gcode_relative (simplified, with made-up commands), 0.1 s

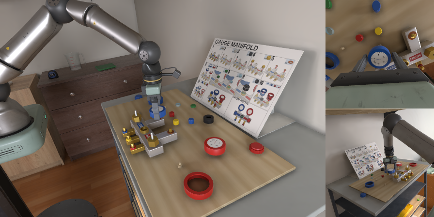R 574 -217 72, 0 0 -100, -44 -90 0, 73. Camera 349 -864 439, 32 83 -46, 91 -41 -11

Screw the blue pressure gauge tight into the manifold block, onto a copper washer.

G91 G1 X-0.1 Y-0.3 Z-0.2 A0.0 B-0.1 C12.2 S72.7
